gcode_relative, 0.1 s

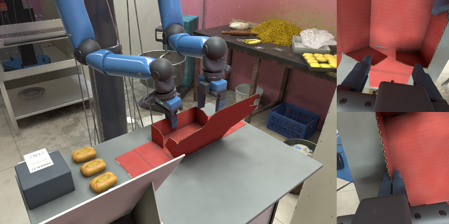R 460 -5 73, 0 21 -98, 100 2 0, 6. L 528 110 124, 1 0 -100, -100 -1 -1, 80. Base. Camera 1126 -506 604, -70 51 -50, 59 81 0

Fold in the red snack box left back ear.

T1 G91 G1 X0.0 Y0.0 Z0.0 A0.0 B0.0 C0.0 S0.0
T2 G91 G1 X4.3 Y0.7 Z5.0 A0.0 B0.0 C0.0 S79.9
